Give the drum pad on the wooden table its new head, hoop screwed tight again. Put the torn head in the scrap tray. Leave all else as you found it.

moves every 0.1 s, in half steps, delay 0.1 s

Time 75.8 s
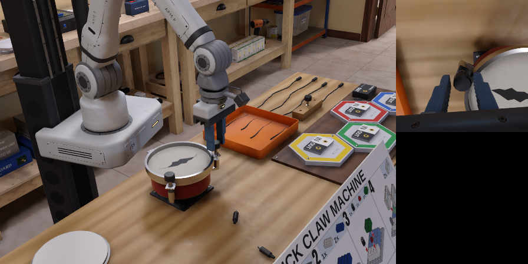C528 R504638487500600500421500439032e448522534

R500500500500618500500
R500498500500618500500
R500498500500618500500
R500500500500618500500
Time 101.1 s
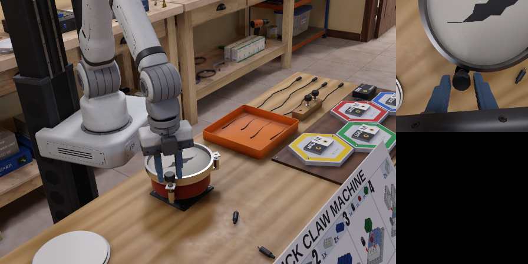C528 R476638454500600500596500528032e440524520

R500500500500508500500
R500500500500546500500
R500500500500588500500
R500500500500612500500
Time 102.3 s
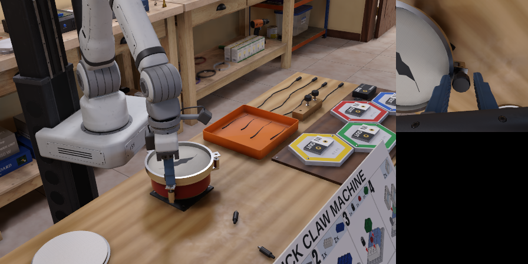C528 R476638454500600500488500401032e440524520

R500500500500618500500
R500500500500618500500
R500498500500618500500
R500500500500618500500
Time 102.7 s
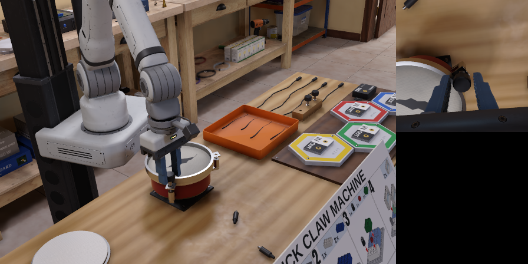C528 R476638454500600500418500442032e440524520

R500500500500618500500
R500500500500618500500
R500500500500618500500
R500500500500618500500
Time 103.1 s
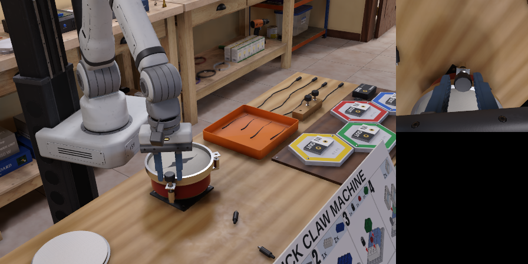C528 R476638454500600500403500522032e440524520

R500500500500618500500
R500498500500618500500
R500498500500618500500
R500500500498618501500
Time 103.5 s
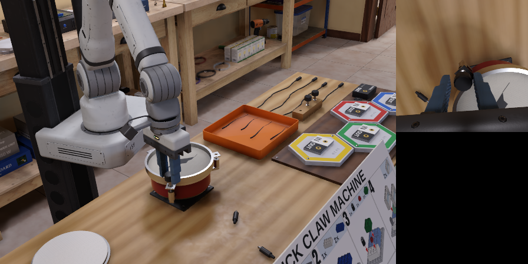C528 R476638454500600500451500587032e440524520

R500500500498616501500
R500500500500616500500
R500500500500618500500
R500500500500618500500
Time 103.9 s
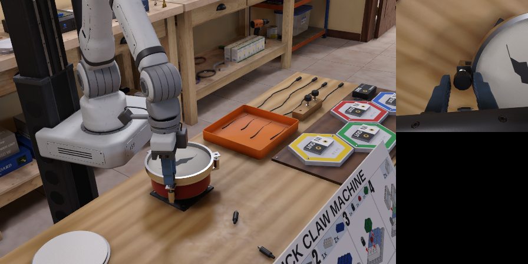C528 R476638454500600500532500595032e440525520

R501500502500610500500
R498498501500572500500
R500500500500530500500
R500500500
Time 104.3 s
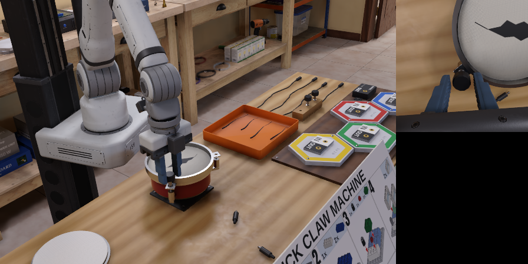C528 R476638454500600500575500566032e440524520

R500500500500500500468
hold
hold
hold
hold
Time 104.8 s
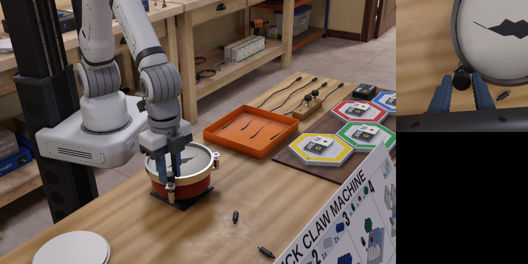C528 R476638454500600500575500566024e440524520

hold
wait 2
R500500500500454500500
R500500500500406500500
R500500500500384500500
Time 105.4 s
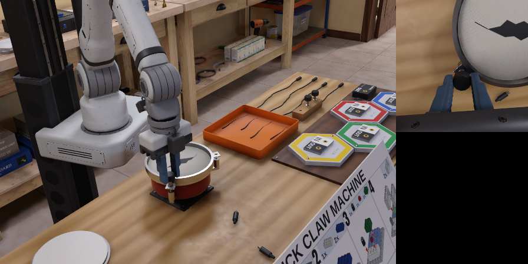C528 R476638454500600500560500580024e440524520

R500500500500382500500
R500500500500382500500
R499500498500382500500
R499500498500382500500
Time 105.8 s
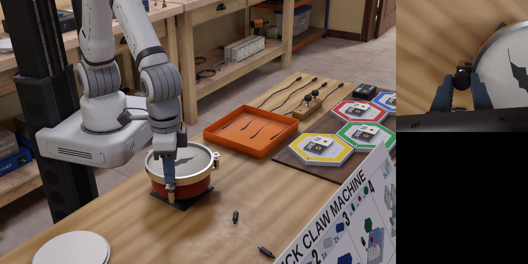C528 R476638454500600500481500598024e440524520

R499500498500382500500
R499500498500382500500
R499498498500382500500
R501498496500382500500
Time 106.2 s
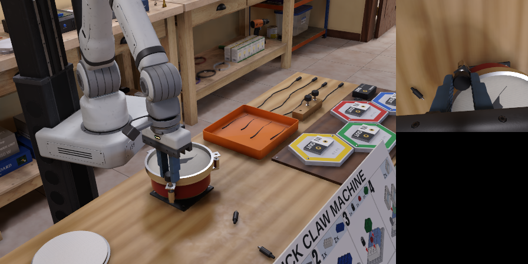C528 R476638455500600500415500552024e440524520

R501498496500382500500
R501498496500382500500
R501498496500382500500
R503498497500382500500
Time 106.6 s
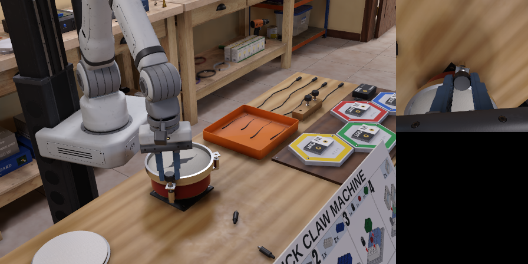C528 R476638455500600500404500471024e440524520

R503498497500382500500
R503498497500382500500
R503498497500382500500
R503498497500382500500
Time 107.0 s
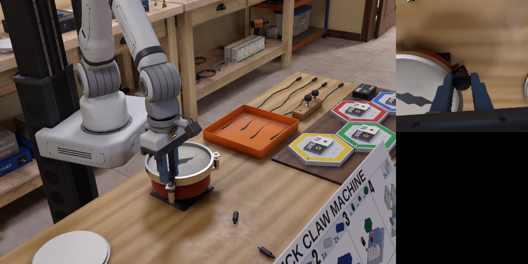C528 R476638454500600500457500410024e440524520

R504498499500382500500
R504498499500382500500
R504498499502382499500
R504498499502382499500
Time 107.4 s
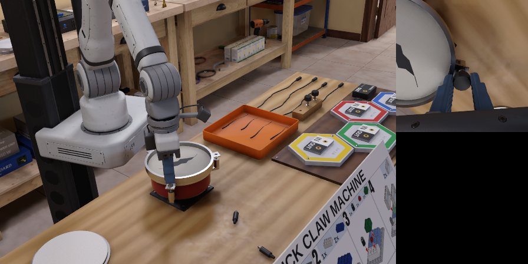C528 R476638454499600500538500407024e440524520

R504498499502382499500
R504498501502382499500
R504498501502382499500
R502498501502382499500
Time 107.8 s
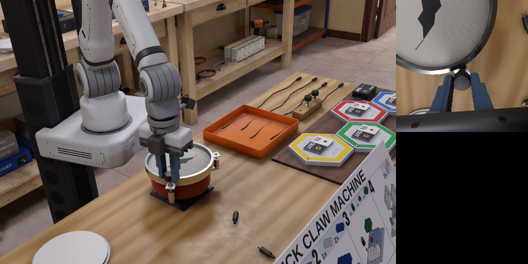C528 R476638454500600500594500466024e440524520

R502498501500390500510
R502498501500428500508
hold
hold
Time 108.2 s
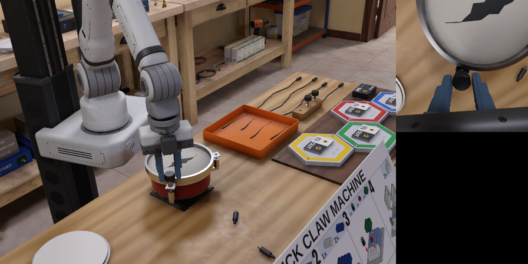C528 R476638454500600499596500528032e440524520

R500500500502508499500
R500500500500546500500
R500500500500588500500
R498500501500612500500
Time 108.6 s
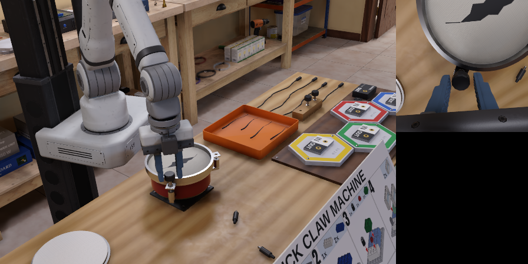C528 R476638454500600500600500508032e440524520

R498500501500618500500
R500500500500618500500
R500498500500618500500
R500498500500618500500
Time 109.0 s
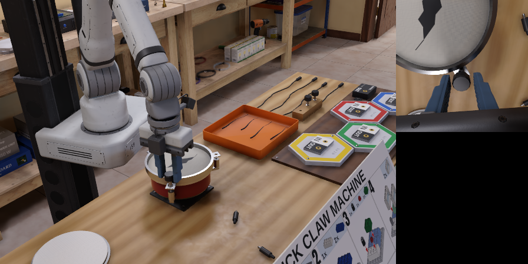C528 R476638454500600500573500432032e440524520

R500500500500618500500
R500500500500618500500
R500500500501618502500
R500500500501618502500
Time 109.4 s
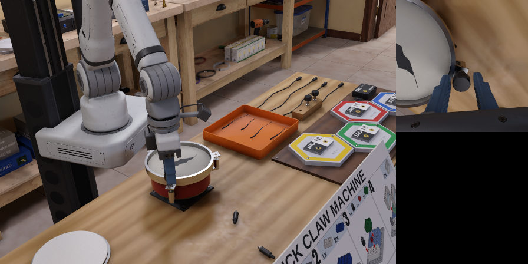C528 R476638454500600500498500400032e440524520

R500500500500618500500
R500500500498618501500
R500498500498618501500
R500500500500618500500
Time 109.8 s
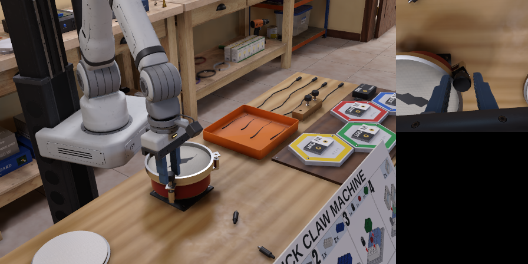C528 R476638454500600500425500434032e440524520

R500500500500618500500
R500500500500618500500
R500500500500618500500
R500500500500618500500
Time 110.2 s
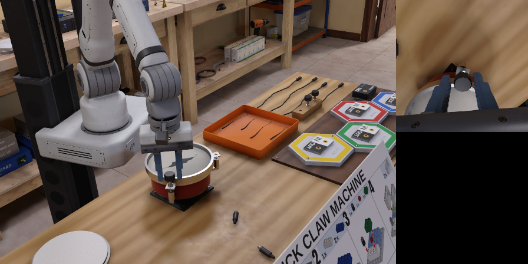C528 R476638454500600500401500512032e440524520

R500500500500618500500
R500498500498618501500
R498498501498618501500
R500500500500618500500
